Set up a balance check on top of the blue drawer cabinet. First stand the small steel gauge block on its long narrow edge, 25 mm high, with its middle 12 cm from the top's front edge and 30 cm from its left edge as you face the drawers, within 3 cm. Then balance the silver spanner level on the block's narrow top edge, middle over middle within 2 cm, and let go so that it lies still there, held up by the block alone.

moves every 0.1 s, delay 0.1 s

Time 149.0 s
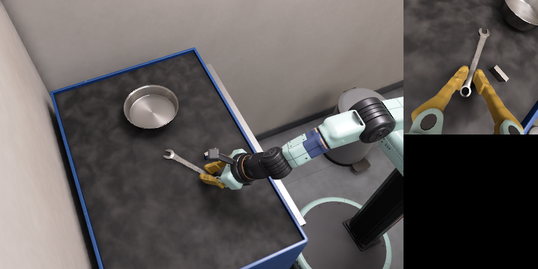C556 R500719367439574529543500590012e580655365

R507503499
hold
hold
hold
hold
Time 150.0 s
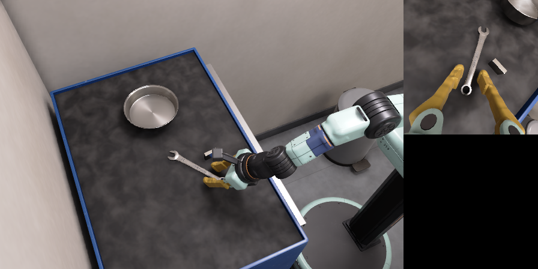C556 R503716367443578526543501590038e581649366

R516489491496502491500
R514494492497502494500
R509499496498501497500
R503500499
R500500500500500499500
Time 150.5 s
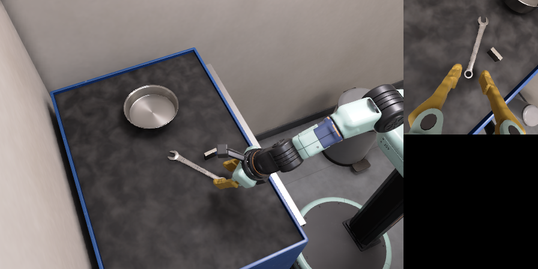C556 R510713363452585524546501589038e583645365

hold
hold
hold
hold
R497506502500504500495
R494513502500507500500
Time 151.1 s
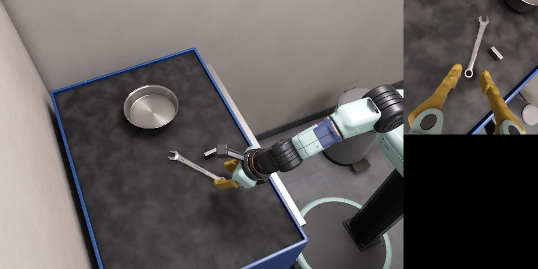C556 R509713363453585524546500589038e582648365

R495515501500506500500
R498513500
R500510500
R500507500
hold
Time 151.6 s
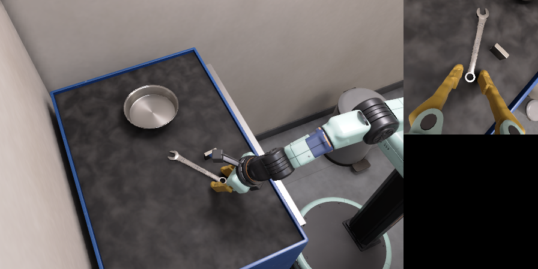C556 R508719364455585528552500585033e580655364

R500503500
hold
R500503500500500500490
R500503500500500500490
R500503500500500499490
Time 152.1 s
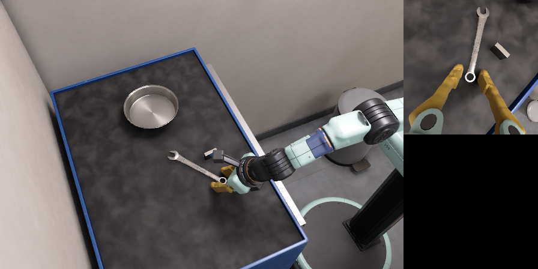C556 R508719364454584528552500585033e581655364

hold
R500503500500500500490
R500502501500500500490
R500502501500500500490
R499502500500500500491
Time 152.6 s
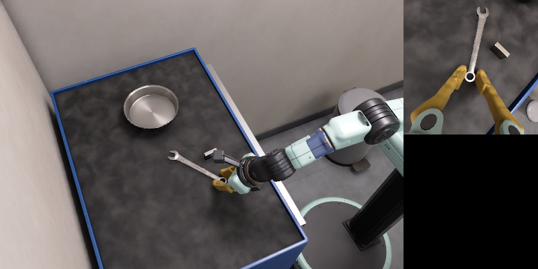C556 R508719364454585528552500585018e581654364

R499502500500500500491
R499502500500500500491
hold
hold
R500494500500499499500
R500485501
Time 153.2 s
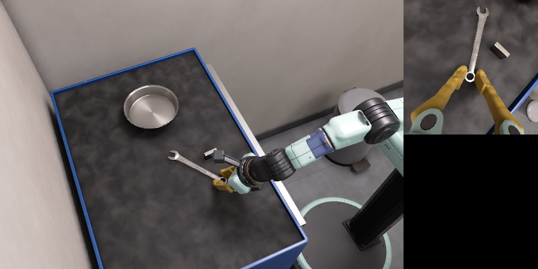C556 R508719364455585527552500586017e581654364

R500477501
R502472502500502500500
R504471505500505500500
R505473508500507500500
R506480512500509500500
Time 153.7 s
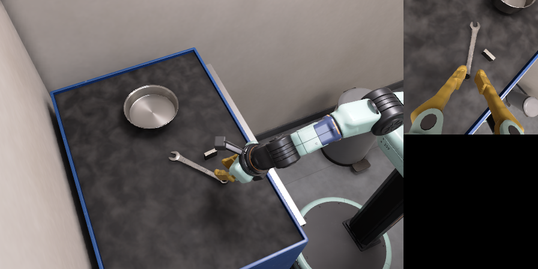C556 R509705366456585529556500583019e582647365

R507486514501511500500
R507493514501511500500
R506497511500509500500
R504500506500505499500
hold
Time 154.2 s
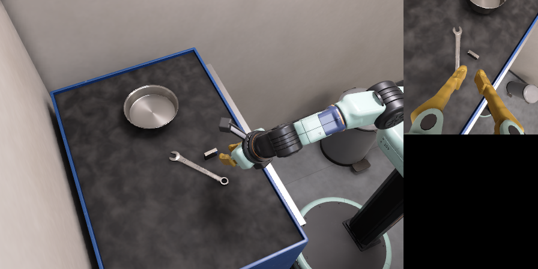C556 R512701372462585536569500573016e583645366

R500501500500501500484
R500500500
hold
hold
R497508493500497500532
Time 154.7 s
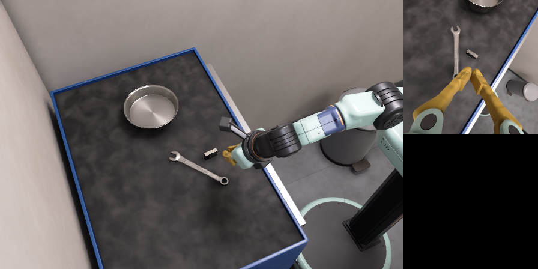C556 R512701372462585536569500572000e583645366

R493516486500493500500
R492522484500489499500
R492525485499487499500
R494524490499488500500
R497521494499490500500
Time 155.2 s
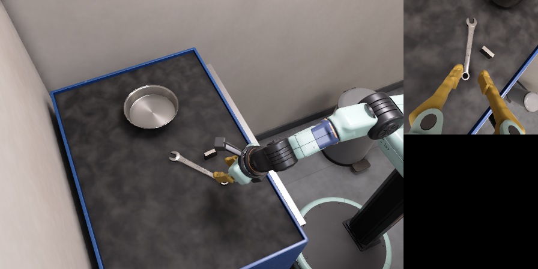C556 R509712365457586529555499583033e581651364

R498518498499494500500
R499515499
R499511500
R500508500
R500504500
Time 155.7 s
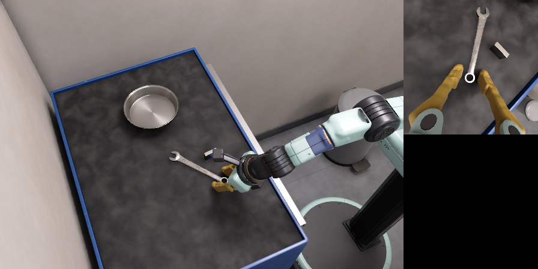C556 R508719364455586526551500586033e581653365

hold
hold
R500503500500500499490
R500503500500500500490
R500503500500500500490
hold
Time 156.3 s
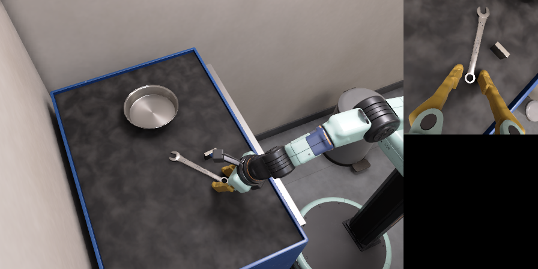C556 R509719364455585526551500586031e581653365

R499502500500500499489
hold
hold
hold
hold
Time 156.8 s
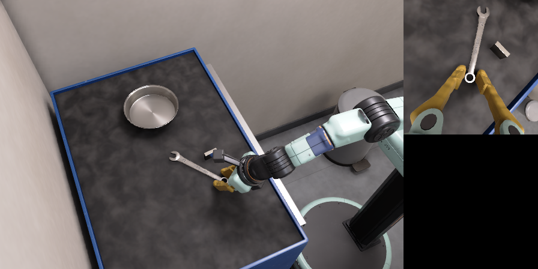C556 R509719364456586526550500586018e581654365

hold
hold
R500502501500500500494
hold
hold
R500495500
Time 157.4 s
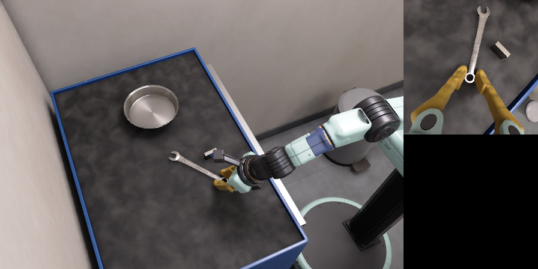C556 R509719364455586526550500586017e581653365

R500487500500501499500
R500480500
R501478501500501500500
R502478502500502500500
R502479504500503500500
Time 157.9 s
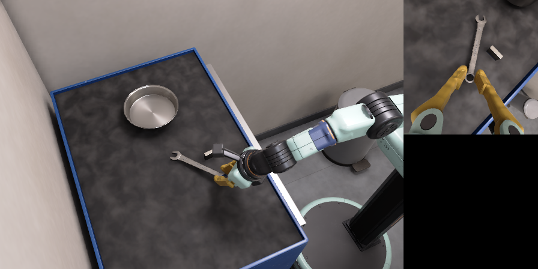C556 R509711364456586526552500586017e582649365

R502479507500505500500
R504481509500507500500
R506486511500510500500
R506490512501511501500
R506495511501510500500
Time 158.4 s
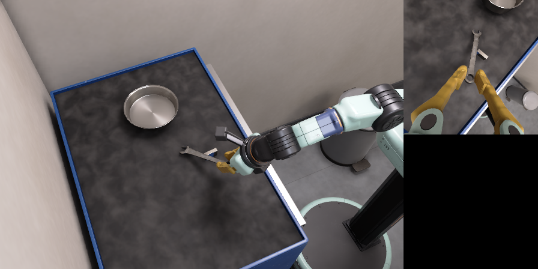C556 R511702369460586531562500578017e583646366

R505498509501508500500
R503500506500505500500
R501500502
hold
hold
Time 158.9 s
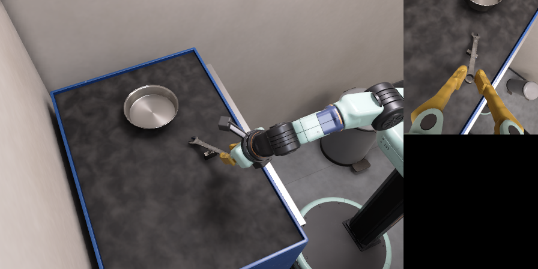C556 R512701372463586536570500572017e582646366

R501505499
R502510497
R503511496
R503511496
R503510497
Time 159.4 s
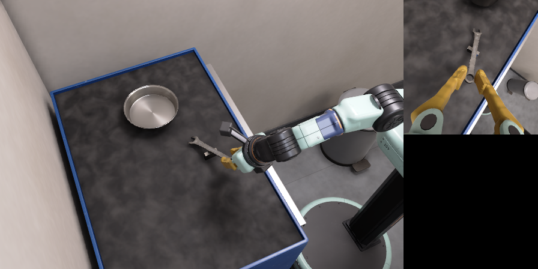C556 R514706370463586536570500572017e583646365

R503510498
R502509498
R502508498
R502508498
R502507499
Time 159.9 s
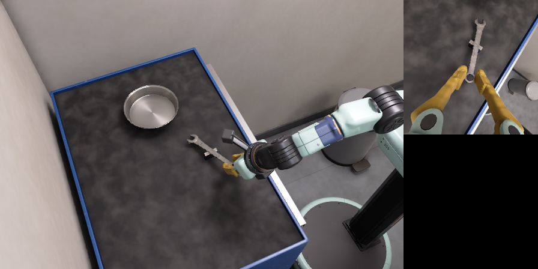C556 R515710369463586536570500572017e583646365

R501506499
R501506499
R501505499
R500504500
R500504500
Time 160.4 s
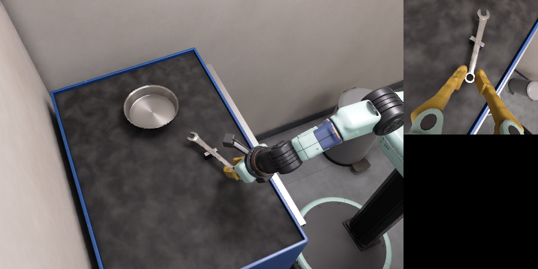C556 R515713369463586536570500572017e582647364

R500503500
R500502500
R500501500
hold
hold
R500500500500500500518
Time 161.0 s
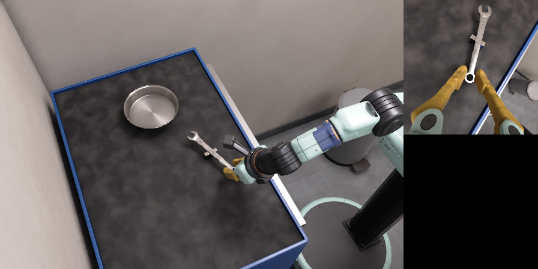C556 R515714369463586536570500572017e582648364

hold
hold
hold
hold
hold
R500495500
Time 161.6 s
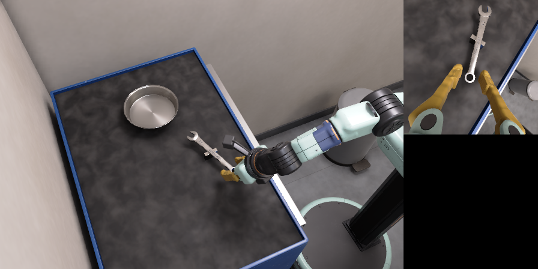C556 R515714369463586536570500572036e582648364

R500486500
R503477500498499500500
R506470500494497499500
R512466501489496498500
R519464502487496498500
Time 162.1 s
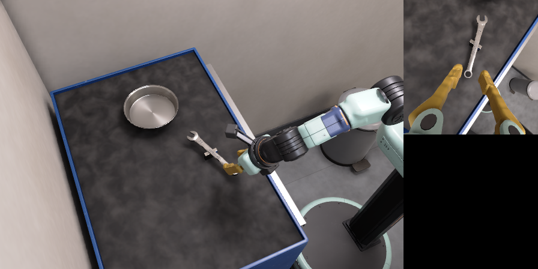C556 R518701368463589527567505574036e587636368

R522468502488496498500
R521477502491497498500
R515486501494498498500
R507495500
hold
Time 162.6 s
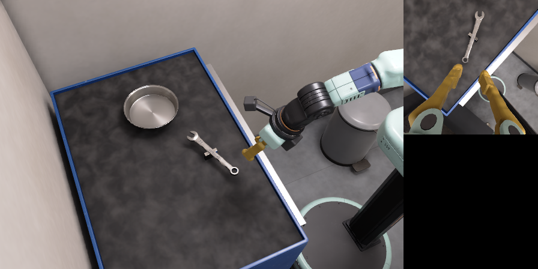C556 R526690369464593512563515576036e596624374

hold
R500500500500500500500
hold
hold
hold
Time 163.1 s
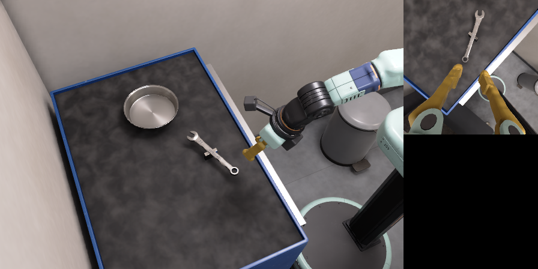C556 R526690369464593512563515576036e596624374

hold
hold
hold
hold
hold
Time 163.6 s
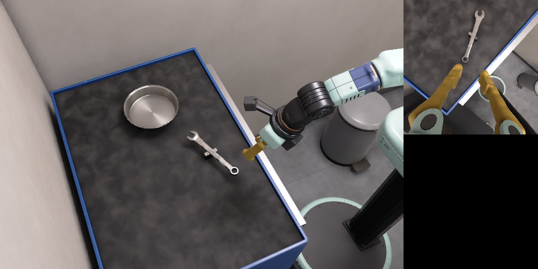C556 R526690369464593512563515576036e596624374

hold
hold
hold
hold
hold
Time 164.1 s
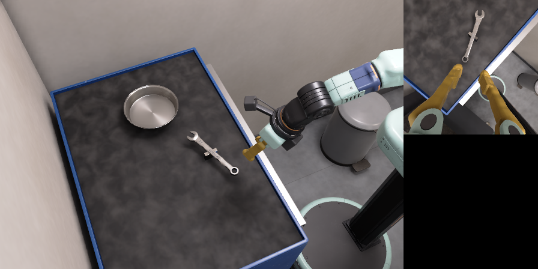C556 R526690369464593512563515576036e596624374

done
